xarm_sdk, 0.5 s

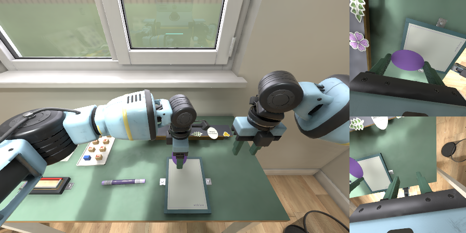R 469 -219 155, 0 0 -100, 0 -100 0, 45. L 511 -17 73, 1 0 -100, -100 -1 -1, 85. Base. Camera 224 0 499, 77 0 -64, 0 -100 0
right.set_servo_cartesian([468.7, -219.2, 155.1, 179.8, 0.1, 0.1])
right.set_gripper_position(345)
left.set_servo_cartesian([510.9, -17.1, 73.3, -179.3, 0.2, -89.4])
left.set_gripper_position(658)
base.move(0.0, 0.0, 0.0)

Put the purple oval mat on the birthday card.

right.set_servo_cartesian([468.9, -219.2, 155.0, 179.8, 0.1, 0.1])
left.set_servo_cartesian([441.4, -65.5, 41.2, -179.3, 0.2, -89.9])
left.set_gripper_position(636)
